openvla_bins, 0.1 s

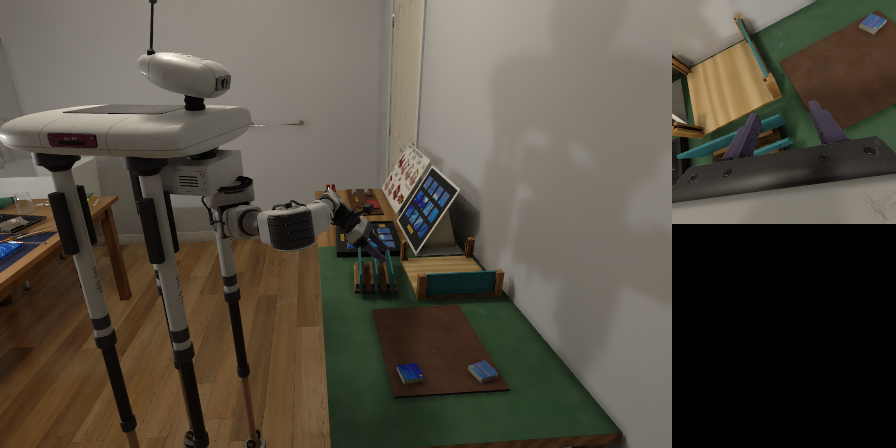R 142 88 1254, 73 67 11, -21 38 -90, 65. Base. Camera 725, -2 -93 -38

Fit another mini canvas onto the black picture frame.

131 136 107 128 144 135 151 128 128 128
